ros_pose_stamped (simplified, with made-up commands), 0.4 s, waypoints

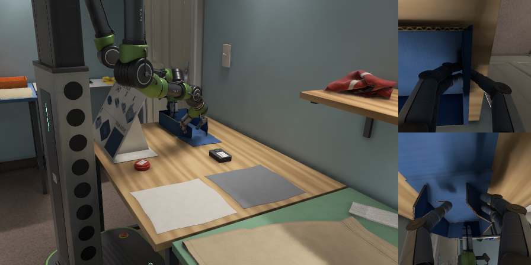R 446 -38 54, 8 48 -87, -98 18 0, 53, tips 0 -32 145, 12 37 148, -12 39 148. L 504 222 42, 1 5 -100, 25 97 5, 4, tips 0 11 143, 12 -10 144, -12 -8 144. Base. Camera -481 -1243 537, 60 74 -32, 78 -62 3
right_pose: {position: {x: 0.4464, y: -0.0384, z: 0.0537}, orientation: {x: -0.621, y: 0.742, z: 0.164, w: 0.193}}
right_gripper: {position: 0.0530}
right_thumb: {thumb_x: 0.0000, thumb_y: -0.0323, thumb_z: 0.1455}
right_index: {index_x: 0.0115, index_y: 0.0370, index_z: 0.1476}
right_middle: {middle_x: -0.0115, middle_y: 0.0386, middle_z: 0.1476}
left_pose: {position: {x: 0.5042, y: 0.2216, z: 0.0421}, orientation: {x: 0.127, y: 0.991, z: 0.026, w: 0.003}}
left_gripper: {position: 0.0037}
left_thumb: {thumb_x: 0.0000, thumb_y: 0.0114, thumb_z: 0.1434}
left_index: {index_x: 0.0115, index_y: -0.0103, index_z: 0.1444}
left_middle: {middle_x: -0.0115, middle_y: -0.0084, middle_z: 0.1442}
base: {forward: 0.0000, left: 0.0000, turn_left: 0.000}

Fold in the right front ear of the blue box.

right_pose: {position: {x: 0.4475, y: -0.0341, z: 0.0541}, orientation: {x: -0.625, y: 0.735, z: 0.174, w: 0.200}}
right_gripper: {position: 0.0778}
right_thumb: {thumb_x: 0.0000, thumb_y: -0.0502, thumb_z: 0.1449}
right_index: {index_x: 0.0115, index_y: 0.0493, index_z: 0.1461}
right_middle: {middle_x: -0.0115, middle_y: 0.0498, middle_z: 0.1463}
left_pose: {position: {x: 0.5041, y: 0.2213, z: 0.0421}, orientation: {x: 0.129, y: 0.991, z: 0.027, w: 0.004}}
left_gripper: {position: 0.0005}
left_thumb: {thumb_x: 0.0000, thumb_y: -0.0085, thumb_z: 0.1324}
left_index: {index_x: 0.0115, index_y: 0.0022, index_z: 0.1392}
left_middle: {middle_x: -0.0115, middle_y: 0.0015, middle_z: 0.1402}
base: {forward: -0.0003, left: 0.0001, turn_left: 0.000}
